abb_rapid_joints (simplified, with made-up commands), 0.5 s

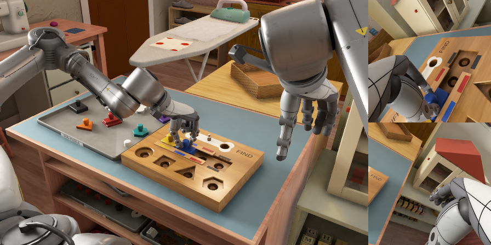R joints 90 92 -54 108 -87 85 -140, 528 -322 291, 0 0 -100, 100 0 0, 104, tips 9 -10 133, 25 112 135, 7 113 135, -11 113 131. L joints 88 54 -86 125 50 -65 82, 616 43 67, 5 -2 -100, -93 36 -5, 6, tips 16 -34 134, 17 -66 135, 7 -48 71, -11 -46 63. Torso joints 541. Camera 33 -536 611, 61 61 -50, 71 -70 1
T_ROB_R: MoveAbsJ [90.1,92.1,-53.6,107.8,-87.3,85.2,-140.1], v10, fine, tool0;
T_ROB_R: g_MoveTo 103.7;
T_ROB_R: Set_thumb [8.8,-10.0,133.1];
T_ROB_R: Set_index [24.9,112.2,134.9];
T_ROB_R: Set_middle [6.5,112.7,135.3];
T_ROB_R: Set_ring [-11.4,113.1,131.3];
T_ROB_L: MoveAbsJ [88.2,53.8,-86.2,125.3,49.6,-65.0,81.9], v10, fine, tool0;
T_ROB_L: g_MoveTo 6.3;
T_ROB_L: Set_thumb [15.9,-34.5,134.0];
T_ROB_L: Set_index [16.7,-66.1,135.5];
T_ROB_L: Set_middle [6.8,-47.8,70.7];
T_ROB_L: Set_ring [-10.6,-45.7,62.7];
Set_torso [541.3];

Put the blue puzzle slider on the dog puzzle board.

T_ROB_L: MoveAbsJ [88.2,53.8,-86.3,125.2,49.6,-65.0,81.9], v10, fine, tool0;
T_ROB_L: g_MoveTo 8.9;
T_ROB_L: Set_thumb [15.7,-32.3,134.3];
T_ROB_L: Set_index [16.8,-67.3,135.6];
T_ROB_L: Set_middle [6.7,-47.7,70.5];
T_ROB_L: Set_ring [-10.5,-45.8,62.8];
